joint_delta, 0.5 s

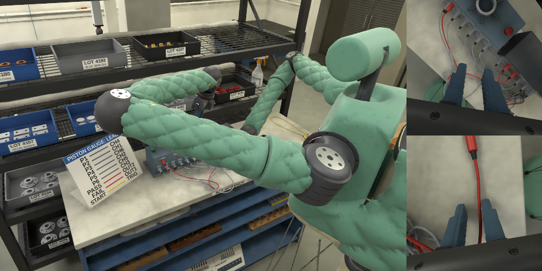R joints 91 45 -126 134 -109 83 20, 464 -228 16, -10 -32 -94, -95 30 0, 22. L joints 106 31 -101 121 -94 84 -80, 655 4 310, 25 5 -97, 18 -98 0, 23. Torso joints 789. Camera -20 901 957, 49 -68 -55, -80 -60 3

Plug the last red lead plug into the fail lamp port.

R502519492513489501496503 L500500500500500500501500
